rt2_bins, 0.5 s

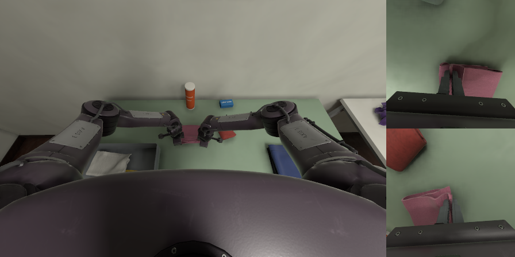R 454 -77 29, 20 -5 -98, -96 21 -21, 6. L 455 102 28, 8 1 -100, 98 15 8, 5. Base. Head 0 62. Camera 122 0 841, 47 0 -89, 0 -100 0

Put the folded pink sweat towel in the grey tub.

0 141 121 150 134 147 161 245 128 128 150 126 132 128 255 128 128 128 128 128
